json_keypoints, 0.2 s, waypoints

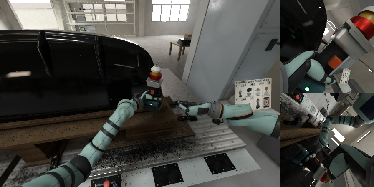R 491 -80 543, 76 64 -9, -64 77 0, 0, tips 18 37 67, 15 41 105, 5 36 63. L 583 13 502, 24 -97 -3, -97 -24 4, 20, tips 7 -12 106, 21 -47 99, 4 -42 98. Base. Head 11 34. Camera 84 17 850, 81 16 -57, 20 -98 0
{"right": {"points": [399.1, -157.0, 553.6, 497.0, -87.7, 543.2, 484.2, -72.4, 543.2], "thumb": [17.5, 37.0, 67.3], "index": [14.7, 40.6, 104.8], "middle": [5.0, 36.4, 62.7]}, "left": {"points": [554.6, 129.2, 505.2, 563.5, 7.9, 502.9, 602.4, 17.3, 501.5], "thumb": [6.8, -11.7, 106.2], "index": [20.7, -47.2, 99.0], "middle": [4.2, -41.6, 98.5]}, "base": [0.0, 0.0, 0.000], "head": [0.200, 0.599]}

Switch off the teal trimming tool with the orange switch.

{"right": {"points": [400.7, -142.2, 552.7, 498.7, -72.9, 543.9, 485.9, -57.6, 543.9], "thumb": [17.5, 37.1, 67.1], "index": [14.8, 39.9, 104.5], "middle": [5.0, 35.9, 63.0]}, "left": {"points": [553.7, 129.1, 509.0, 569.7, 9.6, 504.9, 594.3, 15.6, 504.0], "thumb": [11.1, -29.1, 105.8], "index": [17.5, -35.3, 94.1], "middle": [4.2, -32.2, 92.3]}, "base": [0.0, 0.1, 0.000]}
